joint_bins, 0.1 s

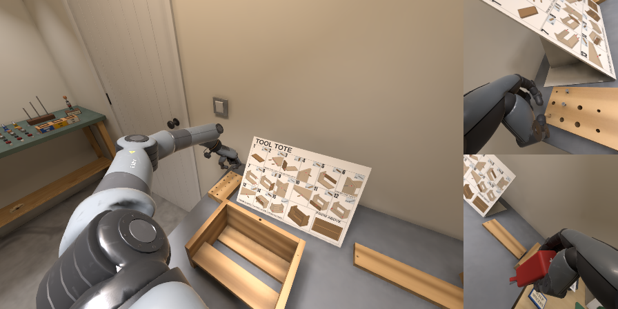R joints 7 67 21 122 80 -88 4, 500 -384 314, 0 0 -100, 92 39 0, 35, tips 7 20 122, 26 71 124, 6 71 124, -14 43 56. L joints 41 76 -53 60 127 -50 -63, 594 529 65, 4 -2 -100, -80 59 -5, 8, tips 17 -29 107, 25 -63 109, 6 -44 75, -13 -40 66. Torso joints 752. Base. Head 44 36. Camera 114 60 642, 58 56 -59, 69 -72 0

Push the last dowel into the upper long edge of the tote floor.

128 128 128 128 128 128 128 54 128 128 128 128 128 128 128 128 128 128 128 128 128 122 129 120 127 127 124 21 128 128 128 128 128 128 128 128 128 128 128 128 128 128 128 128 128 128
